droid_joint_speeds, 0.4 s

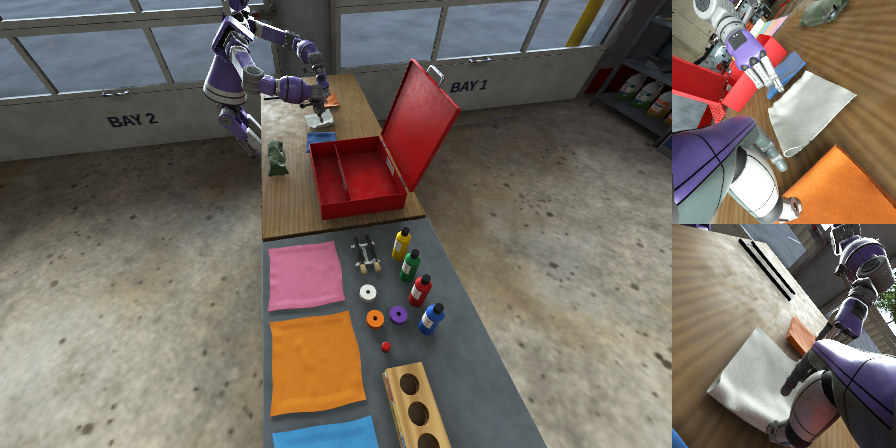R joints 66 78 -62 83 127 -64 -107, 432 -393 917, 24 3 -97, 1 100 3, 19, tips 15 23 124, 15 71 125, 6 43 74, -10 41 66. L joints 89 6 -86 77 70 -47 -24, 492 -178 916, 25 -3 -97, 0 100 -3, 21, tips 15 -22 124, 15 -72 126, 6 -43 74, -10 -40 66. Torso joints 475. Base. Camera 261 -1851 1734, 10 64 -76, 98 -18 -2

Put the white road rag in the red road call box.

[-0.08, -0.07, -0.02, -0.13, 0.03, 0.04, -0.15, 0.78, 0.000, 0.000, 0.000, 0.000, 0.000, 0.000, 0.000, 0.000, 0.000, 0.000, 0.000, 0.000, -0.04, -0.07, -0.07, -0.17, 0.03, 0.12, -0.09, 0.78, 0.000, 0.000, 0.000, 0.000, 0.000, 0.000, 0.000, 0.000, 0.000, 0.000, 0.000, 0.000, -0.001, 0.000, 0.000, 0.000]
